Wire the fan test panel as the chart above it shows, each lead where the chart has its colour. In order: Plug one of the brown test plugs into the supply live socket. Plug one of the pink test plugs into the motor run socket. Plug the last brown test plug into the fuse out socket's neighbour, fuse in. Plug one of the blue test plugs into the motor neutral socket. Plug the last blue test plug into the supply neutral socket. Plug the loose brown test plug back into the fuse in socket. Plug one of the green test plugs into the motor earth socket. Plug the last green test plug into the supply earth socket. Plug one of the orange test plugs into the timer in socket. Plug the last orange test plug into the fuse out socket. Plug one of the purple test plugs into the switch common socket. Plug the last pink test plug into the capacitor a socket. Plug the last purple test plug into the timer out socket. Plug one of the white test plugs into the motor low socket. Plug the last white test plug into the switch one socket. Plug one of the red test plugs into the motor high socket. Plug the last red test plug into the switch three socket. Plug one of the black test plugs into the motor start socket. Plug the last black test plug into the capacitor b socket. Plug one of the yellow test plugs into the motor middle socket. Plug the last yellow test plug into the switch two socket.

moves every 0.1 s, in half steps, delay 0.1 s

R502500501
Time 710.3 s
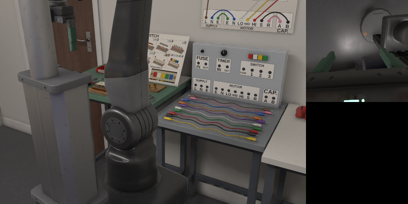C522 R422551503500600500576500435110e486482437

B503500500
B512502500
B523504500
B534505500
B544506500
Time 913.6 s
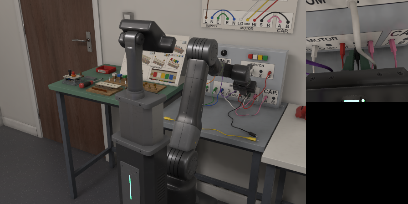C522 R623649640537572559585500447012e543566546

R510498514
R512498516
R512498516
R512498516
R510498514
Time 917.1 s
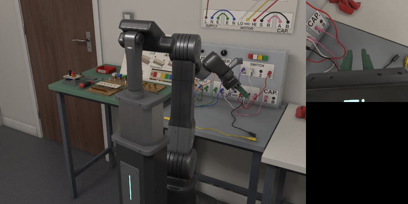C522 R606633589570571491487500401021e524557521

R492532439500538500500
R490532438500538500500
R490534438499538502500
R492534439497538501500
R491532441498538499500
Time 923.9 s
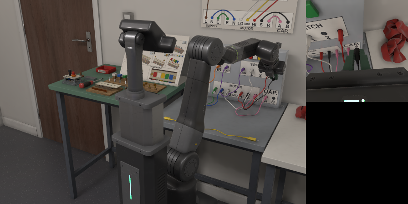C522 R646620616540571558582500443012e547563534

R507596517
R505596510
R504582508
R503562505
R499538502
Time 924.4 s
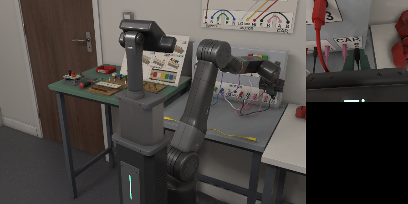C522 R649645621538571559584500446012e554568541

R498518499
R498506499
hold
hold
hold
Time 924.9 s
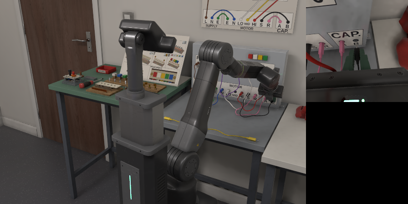C522 R649649621538571559584500446012e555568541

hold
hold
R498496499
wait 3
R499498502500498500500
R503498505
R504498508
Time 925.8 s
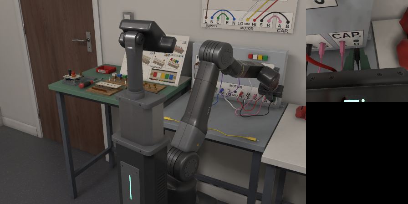C522 R649649622537571560585500447012e555569542

R505498510
R505498510
R507498513
R508498515
R512498516
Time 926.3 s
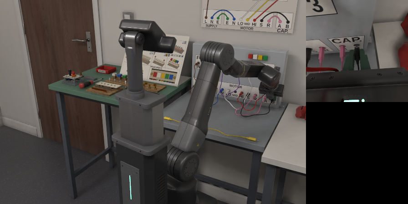C522 R651649625537572559585500447012e557570544

R510498516
R512498516
R510498516
hold
hold
R503496503
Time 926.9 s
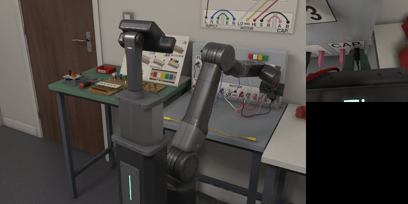C522 R652649626536572559585500447012e558571545

R500498500503500497510
R500496500503500499509
R500496500
hold
R497498497
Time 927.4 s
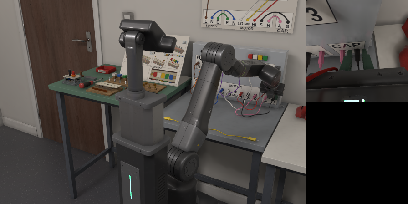C522 R652649627537572559585500447021e558571545

R495494494501498498500
R493486489501494498500
R484470478500488500500
R475452465500482500500
R468440450500476500500
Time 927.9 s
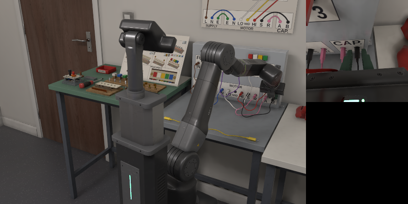C522 R650644623533571562588500453021e555568540

R460432441500474500500
R455426436500474500500
R450426434499472502500
R441440442499472502500
R430458455500474500500
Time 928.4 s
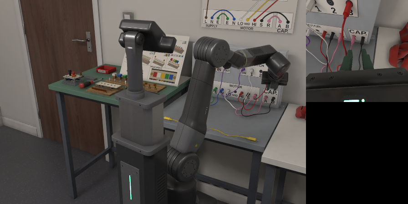C522 R638626606517571568597500476021e545561526

R414486473500474500500
R399510487499472502500
R391522493499472502500
R388526496500474500500
R387528498500474500500
